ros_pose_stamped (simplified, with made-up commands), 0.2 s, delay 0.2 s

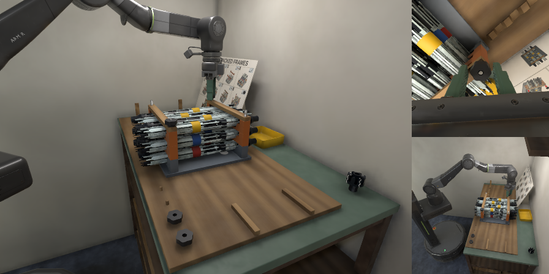R 648 -442 169, 1 0 -100, 99 16 1, 39. Base. Camera -151 -734 343, 87 34 -37, 37 -93 1
pose: {position: {x: 0.6478, y: -0.4416, z: 0.1689}, orientation: {x: 0.647, y: 0.763, z: 0.001, w: 0.003}}
gripper: {position: 0.0393}
base: {forward: 0.0000, left: 0.0000, turn_left: 0.000}

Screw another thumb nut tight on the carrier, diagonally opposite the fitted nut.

pose: {position: {x: 0.6478, y: -0.4420, z: 0.1684}, orientation: {x: 0.523, y: 0.852, z: 0.002, w: 0.000}}
gripper: {position: 0.0003}
base: {forward: 0.0000, left: 0.0001, turn_left: 0.000}
